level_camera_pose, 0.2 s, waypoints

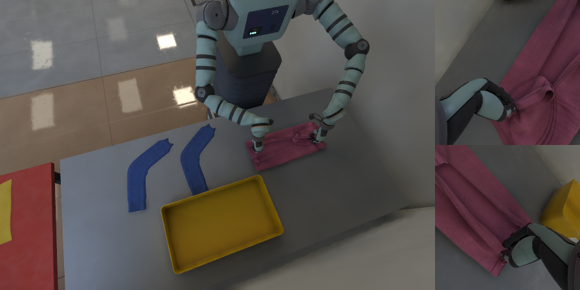R 232 962 410, -14 90 42, 28 44 -85, 0, tips 12 38 102, 19 46 105, 4 46 104. L 541 948 457, -7 92 38, -14 -39 91, 0, tips 14 -38 102, 18 -49 105, 4 -44 104. Base. Camera 998, 4 92 39, 100 -4 0
R558741352486590542528544415000t500500500i500500500m500500500 L635737364493592538486461591000t500500500i500500500m500500500 B500500500

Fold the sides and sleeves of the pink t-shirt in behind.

R559743351489593535530536412000t504521488i497481490m500491496 L636741362495594535487465593000t502477487i498520490m500506497 B500501500
